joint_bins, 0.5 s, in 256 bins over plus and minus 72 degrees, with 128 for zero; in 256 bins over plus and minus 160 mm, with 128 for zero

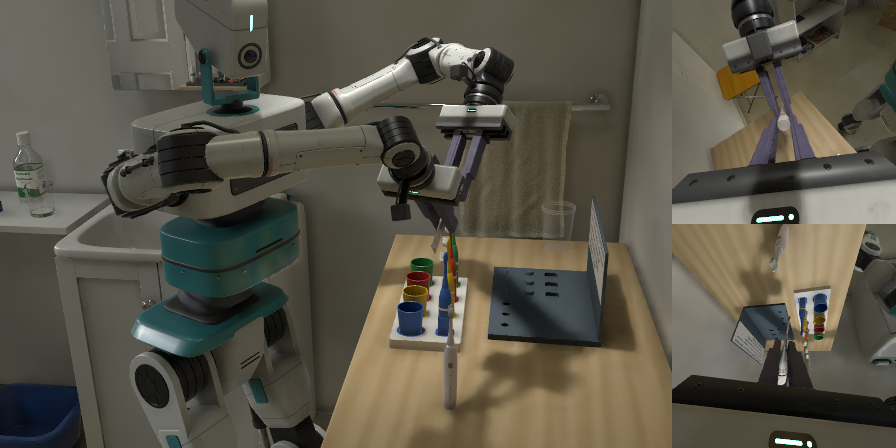R joints 114 25 -106 81 -35 57 -52, 501 49 325, -5 69 -72, -100 -7 -1, 13. L joints 124 44 -111 90 -34 63 121, 498 80 371, 6 -69 -72, -99 3 -10, 22. Torso joints 379. Base. Camera 1112 -1115 816, -55 76 -35, 82 58 -4

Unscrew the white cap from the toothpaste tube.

128 128 128 128 128 128 128 22 133 127 120 128 135 126 168 68 128 128 128 128
